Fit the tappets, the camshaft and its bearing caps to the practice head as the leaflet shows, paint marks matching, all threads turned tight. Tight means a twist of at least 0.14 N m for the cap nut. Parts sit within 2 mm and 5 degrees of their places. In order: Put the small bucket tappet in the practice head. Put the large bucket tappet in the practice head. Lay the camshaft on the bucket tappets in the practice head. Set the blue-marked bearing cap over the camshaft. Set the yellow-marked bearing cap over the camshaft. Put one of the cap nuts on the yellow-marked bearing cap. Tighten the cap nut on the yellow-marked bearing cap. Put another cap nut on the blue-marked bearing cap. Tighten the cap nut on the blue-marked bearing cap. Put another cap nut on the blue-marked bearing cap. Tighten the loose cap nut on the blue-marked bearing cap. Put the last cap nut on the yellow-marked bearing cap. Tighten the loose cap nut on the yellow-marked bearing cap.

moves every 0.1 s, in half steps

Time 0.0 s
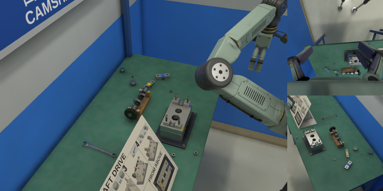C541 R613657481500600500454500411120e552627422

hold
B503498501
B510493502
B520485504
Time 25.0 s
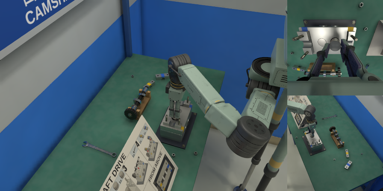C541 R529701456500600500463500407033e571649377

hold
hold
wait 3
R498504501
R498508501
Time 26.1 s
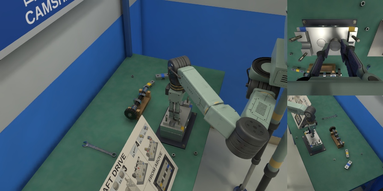C541 R529704457500600500462500407033e570650377

R498522501
R500522500
R500514500
hold
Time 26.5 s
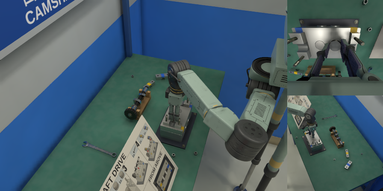C541 R529708457500600500463500407033e570652376

hold
R498502501500500500510
R498502501500500500509
hold
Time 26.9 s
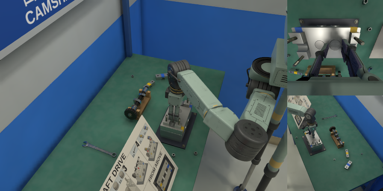C541 R529708457500600500463500407042e570652376

hold
hold
hold
R493472507
R482448517500500500532
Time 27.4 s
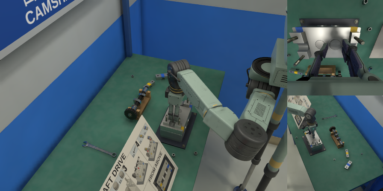C541 R528706457500600500463500407042e569651377

R458454538
R436474559
R426488570
R426490573
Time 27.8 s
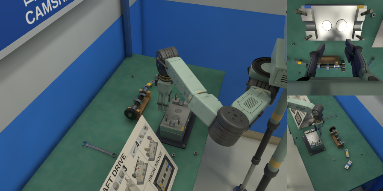C541 R517699468501600500463500407064e556647388

R425492571
R423492572
R424492570
R425492568
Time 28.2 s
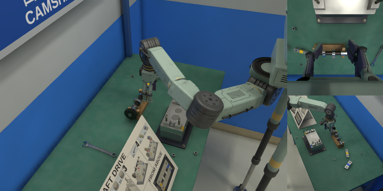C541 R501697483501600500463500407074e542645404

R430502565
R440514559
R462528537
R484534513
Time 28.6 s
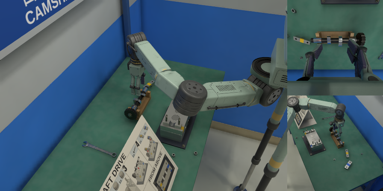C541 R489699495501600500462500407074e534647418

R496526501
hold
hold
hold
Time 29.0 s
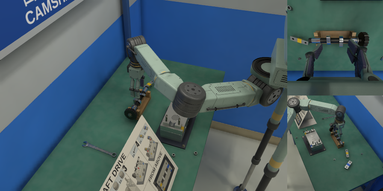C541 R488702495500600500463500407074e533649417

hold
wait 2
R500522500500498500500
R501542502
R500550500
